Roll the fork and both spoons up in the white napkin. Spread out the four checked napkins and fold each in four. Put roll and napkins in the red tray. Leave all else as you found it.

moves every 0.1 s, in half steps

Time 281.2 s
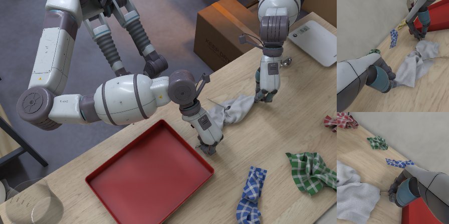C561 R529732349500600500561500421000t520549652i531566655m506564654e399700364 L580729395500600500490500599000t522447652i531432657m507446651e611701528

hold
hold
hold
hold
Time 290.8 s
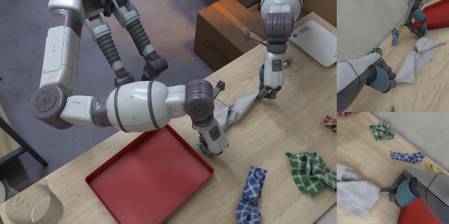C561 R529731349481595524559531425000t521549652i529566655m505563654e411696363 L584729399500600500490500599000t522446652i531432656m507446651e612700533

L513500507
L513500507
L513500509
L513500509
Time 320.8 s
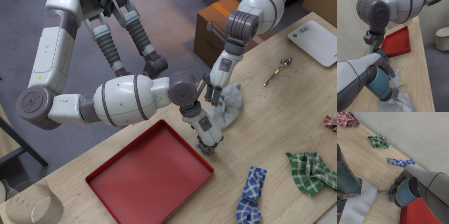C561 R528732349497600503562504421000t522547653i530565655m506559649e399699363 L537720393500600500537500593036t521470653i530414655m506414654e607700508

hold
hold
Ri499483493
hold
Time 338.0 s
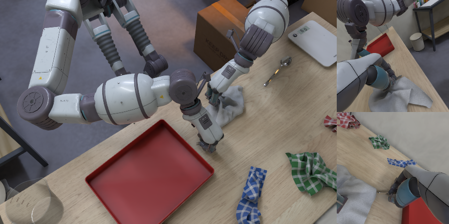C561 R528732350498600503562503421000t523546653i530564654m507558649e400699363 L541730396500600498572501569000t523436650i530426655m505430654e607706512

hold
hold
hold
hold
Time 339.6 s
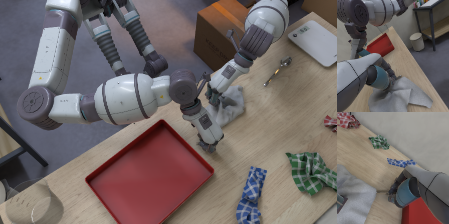C561 R528732350498600503562503421000t522546653i530564654m507558649e400699363 L541730396500600498572501569000t523436649i530426655m505430654e607706512

hold
hold
hold
hold
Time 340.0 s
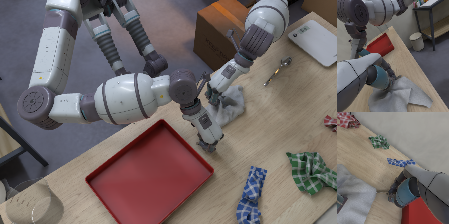C561 R528732350498600503562503421000t522546653i530564654m507558649e400699363 L541730396500600499572501569000t522436649i530426655m505430654e607707512

hold
hold
hold
Rt494532486
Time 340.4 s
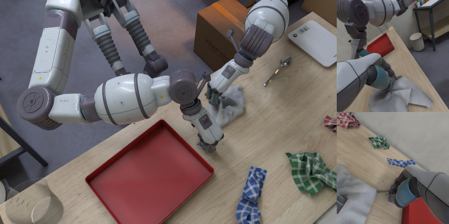C561 R528732350498600503562503421000t522546653i530564654m507558649e400699363 L541730396500600498572501569000t522436649i530426655m505430654e607707512

hold
Lt503479489
hold
hold
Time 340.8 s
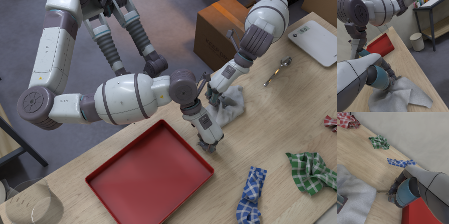C561 R528732350498600503562503421000t522545653i530564654m507558649e400699363 L541730396500600499572501569000t522436649i530426655m505430654e607707512

hold
hold
hold
hold
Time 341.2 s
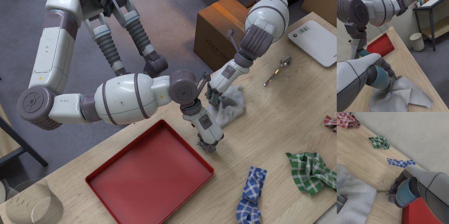C561 R528732350498600503562503421000t522546653i530564654m507558649e400699363 L541730396500600499572501569000t522436649i530426655m505430654e607706512

hold
hold
hold
hold
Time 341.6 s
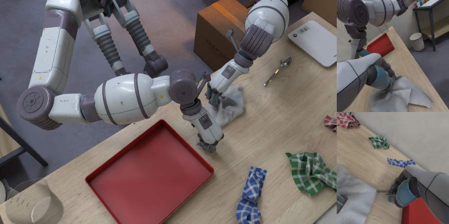C561 R528732350498600503562503421000t522545653i530564654m507558649e400699363 L541730396500600498572501569000t522436649i530425655m505430654e607707512

hold
hold
hold
Rt493533485
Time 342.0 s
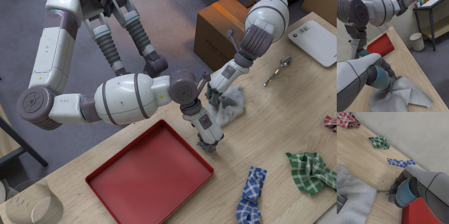C561 R528732350498600503562503421000t522546653i530564654m507558649e400699363 L541730396500600499572501569000t522436649i530425655m505430654e607707512

hold
hold
hold
hold
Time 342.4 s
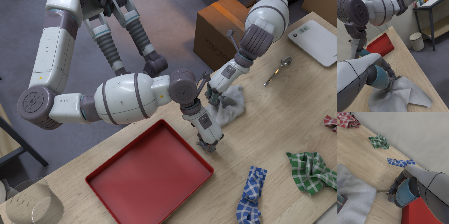C561 R528732350498600503562503421000t522546653i530564654m507558649e400699363 L541730396500600499572501569000t522436649i530425655m505430654e607707512

hold
hold
L503498506500496502500t503482490i499521492m501509496
L505494509498490504500t501496497i499513496m501504498
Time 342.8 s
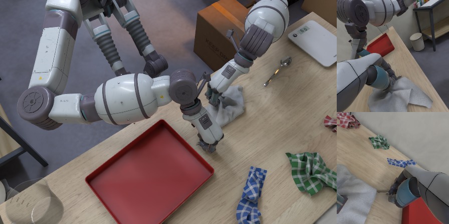C561 R528732350498600503562504421000t522546653i530564654m507558649e400699363 L541730396499600498572502570000t522436649i531425655m505429654e607707512

R498500496 L507494513495484506500t499514503i499504499m501499500
L505494515493480507500t499522504i499501500m500497500
L501496514493476507500t499523504
L497498516491474507500t500512502m500501499
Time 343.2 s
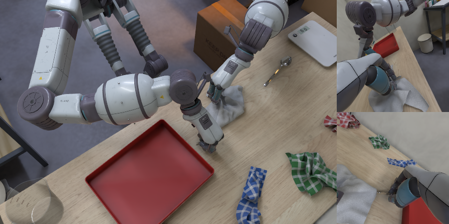C561 R528732350498600503562504421000t522546653i530564654m507558649e400699363 L542729398495600494561508579010t521455653i530425655m505424655e608708519

L490500517489470507500
L486500519487466507500t500499500
L484500519487464505500t500499500
L484500521487466505500e502506538
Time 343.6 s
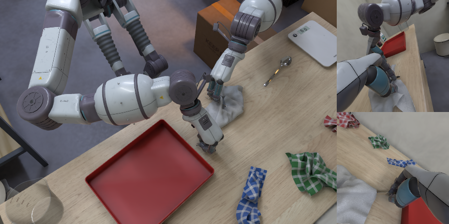C561 R528732350498600503562504421000t521546653i530564654m507559649e400699363 L539729402493599484540517590012t521459653i530426655m506425655e609710529

L484500519490472503500e501504528
L487500515492480503500
L489502507496488502500
L494506503
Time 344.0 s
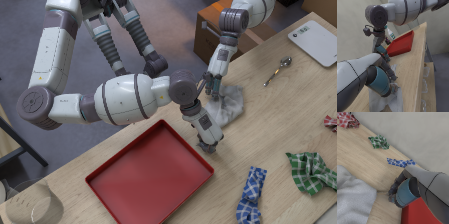C561 R528732350498600503562504421000t521546653i530564654m507559649e400699363 L537729404494597478524523594012t521459653i530426655m506425655e609711533

L496510502
L498514502500500500500
L500514502
L500512500
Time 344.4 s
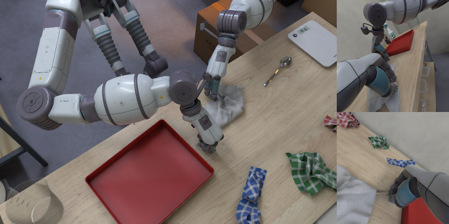C561 R528732350498600503562504421000t521546653i530564654m507559649e400699363 L536731405494597477524523594012t521458653i530426655m506425655e609713534

hold
hold
hold
hold
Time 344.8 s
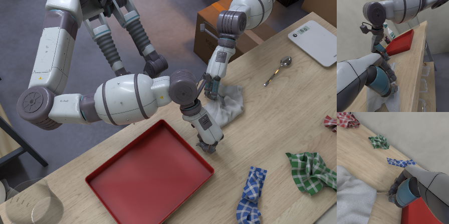C561 R528732350498600503562504421000t521546653i530564654m507559649e400699363 L536732405494597477524523594012t521458653i530426655m506425655e609713534

hold
hold
hold
hold
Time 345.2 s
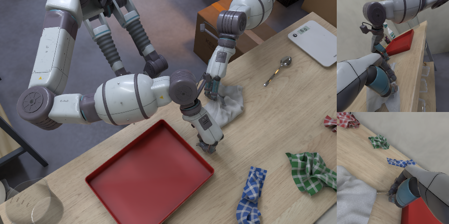C561 R528732350498600503562504421000t521546653i530564654m507559649e400699363 L536732405494597478524523594012t521458653i530426655m506425655e609713534

hold
hold
hold
hold
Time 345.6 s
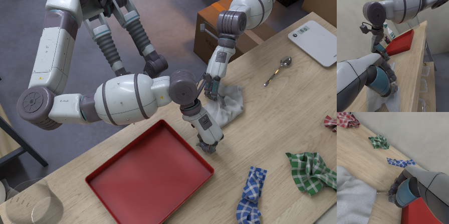C561 R528732350498600503562504421000t521546653i530564654m507559649e400699363 L536732405494597478524523594012t521458653i530426655m506425655e609713534

hold
hold
hold
hold
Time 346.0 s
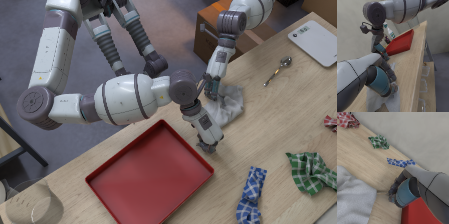C561 R528732350498600503562504421000t521546653i530564654m507559649e400699363 L536732405494597478524523594012t521458653i530426655m506425655e609713534

hold
hold
hold
hold
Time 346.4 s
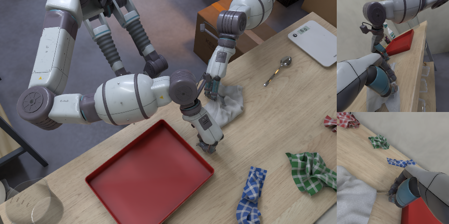C561 R528732350498600503562504421000t521546653i530564654m507559649e400699363 L536732405494597478524523594012t521458653i530426655m506425655e609713534

hold
hold
hold
hold
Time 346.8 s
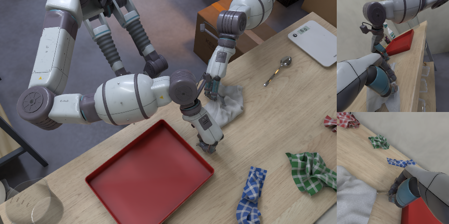C561 R528732350498600503562504421000t521546653i530564654m507559649e400699363 L536732405494597478524523594012t521458653i530426655m506425655e609713534

hold
Lt500500499
hold
L500502500
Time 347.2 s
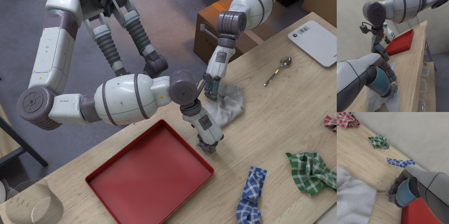C561 R528732350498600503562504421000t521546653i530564654m507559649e400699363 L536732405494597478524523594012t521458653i530426655m506425655e609713534

hold
hold
Lt500501501
hold
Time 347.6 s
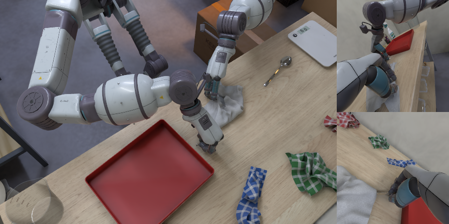C561 R528732350498600503562504421000t521546653i530564654m507559649e400699363 L536732405494597477524523594012t521458652i530426655m506425655e609713534

hold
hold
hold
hold
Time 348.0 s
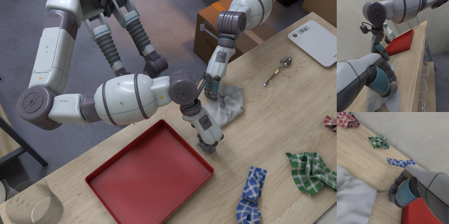C561 R528732350498600503562504421000t521546653i530564654m507559649e400699363 L536732405494597477524523594012t521458653i530426655m506425655e609713534

hold
hold
hold
hold
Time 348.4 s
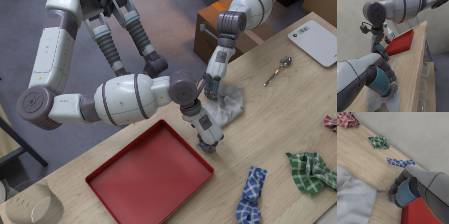C561 R528732350498600503562504421000t521546653i530564654m507559649e400699363 L536732405494597477524523594012t521458653i530426655m506425655e609713534

Lt501502501
hold
hold
hold
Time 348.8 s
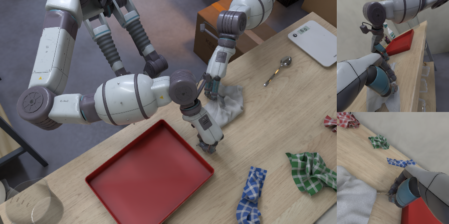C561 R528732350498600503562504421000t521546653i530564654m507559649e400699363 L536732405494597477524523594012t522458653i530426655m506425655e609713534

hold
L500502500502500498500
L500504498506500499500
L500504496508500499500
